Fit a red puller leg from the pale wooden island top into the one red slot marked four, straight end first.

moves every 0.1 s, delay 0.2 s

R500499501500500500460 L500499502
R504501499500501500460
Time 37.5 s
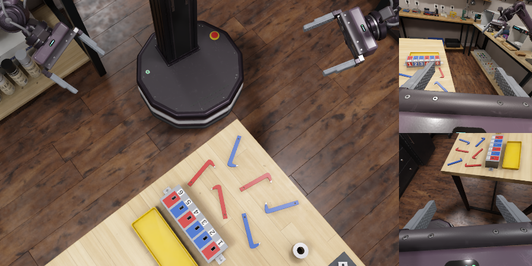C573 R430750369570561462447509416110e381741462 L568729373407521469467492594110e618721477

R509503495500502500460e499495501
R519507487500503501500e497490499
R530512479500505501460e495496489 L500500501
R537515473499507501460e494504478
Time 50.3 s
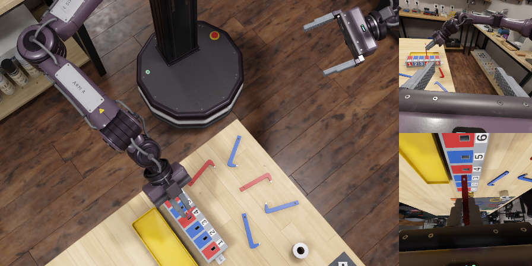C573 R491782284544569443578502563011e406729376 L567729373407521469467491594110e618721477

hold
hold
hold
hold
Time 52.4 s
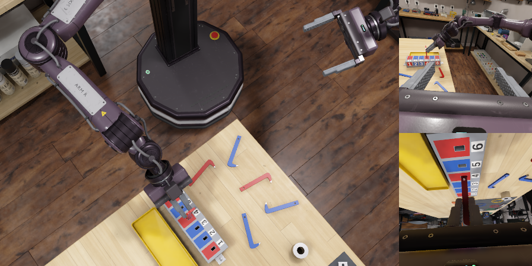C573 R491787285544569443579500561011e406730376 L568729373407521469467491594110e618721477

R500504502
R500504502
R500505502
R500505502
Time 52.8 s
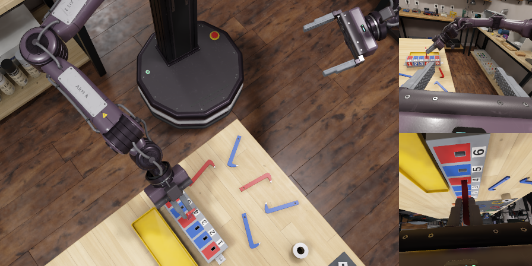C573 R491789285544569443579500561011e406731376 L568729373407521469467491594110e618721477

R500504501
R500504501
R500504502
R500504502
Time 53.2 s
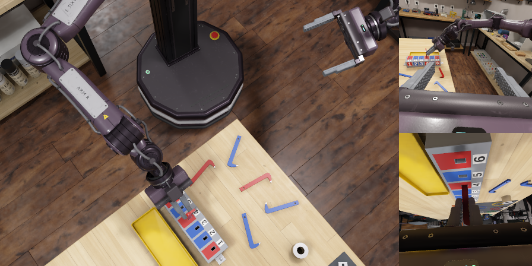C573 R491792285544569443579500561011e406732376 L568729373407521469467491594110e618721477

R500504501
R500504501
R500503501
R500502502
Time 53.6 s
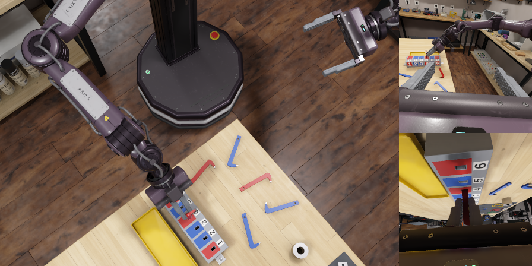C573 R491794285544569443579500561011e407732376 L568729373407521469467491594110e618721478

R500501502
R500501501
hold
hold
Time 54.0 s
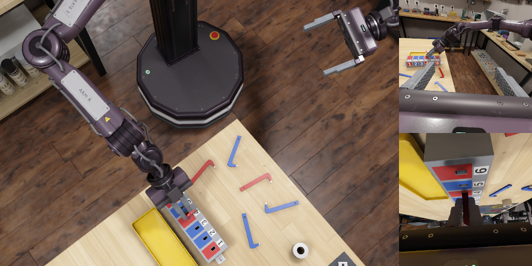C573 R491795285544569443579500561011e407733376 L568729373407521469467491594110e618721477

hold
R500500502500500500514
hold
hold
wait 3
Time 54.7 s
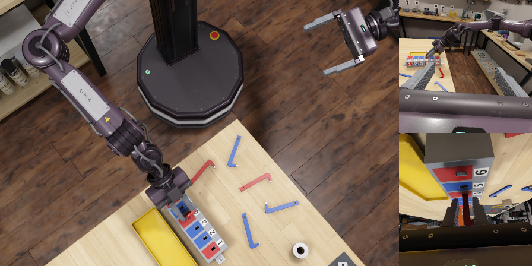C573 R491796285544569443579500561025e407733376 L568729373407521469467491594110e618721477

R499497502500500500515
R497494505
R494489509
R490482513
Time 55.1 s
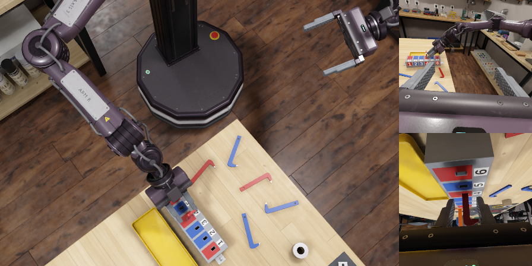C573 R491795285544569443579500561040e406732377 L568729373407521469467491594110e618721477

R488477516
R488473517
R489472517
R490472515
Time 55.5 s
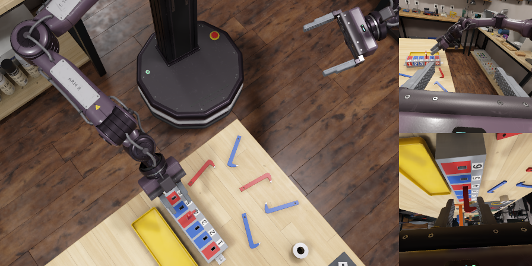C573 R487787291544569443579500561040e401729380 L567729373407521469467491594110e618721477

R492476512
R494483508
R497491505
hold
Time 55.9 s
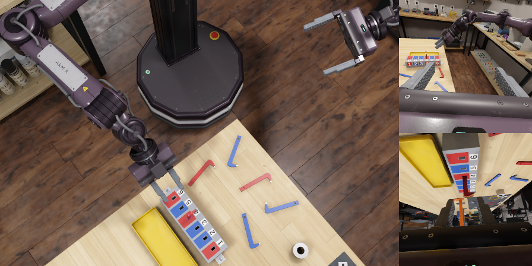C573 R482776296544569443579500561040e395725385 L568729373407521469467491594110e618721477

hold
R500499501
hold
hold
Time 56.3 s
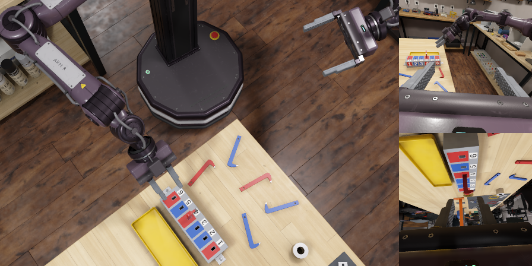C573 R482775297544569443579500561040e394724386 L568729373407521469467491594110e618721477

hold
hold
hold
hold
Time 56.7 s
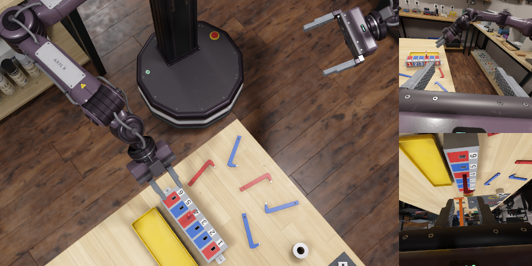C573 R482775297544569443579500561040e394724386 L568729373407521469467491594110e618721477

hold
hold
hold
hold
